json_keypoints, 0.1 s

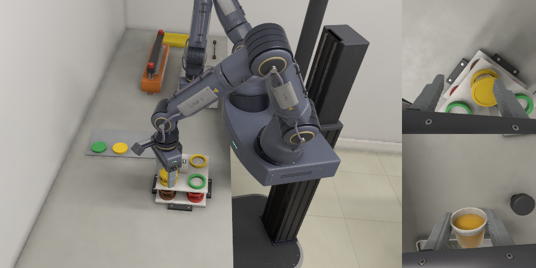R 258 -249 70, 0 0 -100, 97 -23 0, 47. L 446 189 151, 0 0 -100, 26 -97 0, 69. Base. Camera 587 934 962, -23 -73 -65, -97 24 8
{"right": {"points": [258.3, -248.6, 190.4, 226.1, -241.1, 70.4, 290.8, -256.7, 70.5]}, "left": {"points": [446.0, 189.3, 270.8, 457.3, 146.3, 150.7, 434.1, 232.3, 150.8]}, "base": [0.0, 0.0, 0.000]}

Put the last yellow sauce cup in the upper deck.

{"right": {"points": [258.3, -248.9, 245.8, 226.6, -242.7, 125.8, 290.0, -255.6, 125.9]}, "left": {"points": [445.7, 189.2, 271.1, 457.2, 146.3, 151.1, 434.1, 232.3, 151.1]}}
